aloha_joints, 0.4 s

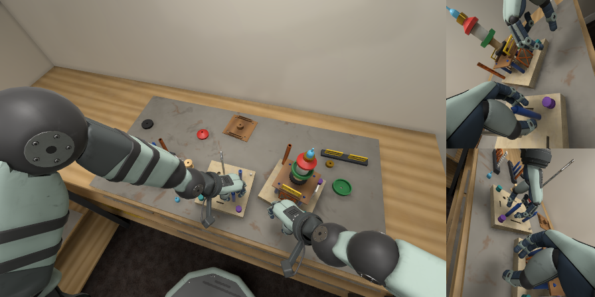R joints 130 55 45 139 35 13 -61, 390 -144 92, 0 0 -100, 71 71 0, 32, tips 13 17 105, 20 62 105, 5 62 105, -8 34 55. L joints 140 -9 20 123 -10 19 -26, 432 -2 72, 2 -1 -100, -71 71 -2, 24, tips 13 -21 104, 20 -58 106, 5 -58 105, -8 -34 55. Torso joints 680. Base. Camera 219 -87 675, 50 23 -83, 32 -94 -7
[2.444, -0.162, 0.346, 2.149, -0.175, 0.325, -0.456, 0.30, 0.013, -0.021, 0.104, 0.020, -0.058, 0.106, 0.005, -0.058, 0.105, -0.008, -0.034, 0.055, 2.262, 0.967, 0.781, 2.420, 0.611, 0.228, -1.067, 0.40, 0.013, 0.017, 0.105, 0.020, 0.062, 0.105, 0.005, 0.062, 0.105, -0.008, 0.034, 0.055, 0.680, 0.000, 0.000, 0.000]

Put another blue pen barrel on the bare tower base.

[2.573, -0.130, 0.371, 2.186, -0.169, 0.236, -0.422, 0.30, 0.013, -0.021, 0.104, 0.020, -0.058, 0.106, 0.005, -0.058, 0.105, -0.008, -0.033, 0.055, 2.262, 0.968, 0.781, 2.422, 0.612, 0.229, -1.066, 0.40, 0.013, 0.017, 0.105, 0.020, 0.061, 0.105, 0.005, 0.062, 0.105, -0.008, 0.034, 0.055, 0.680, 0.000, 0.000, 0.000]
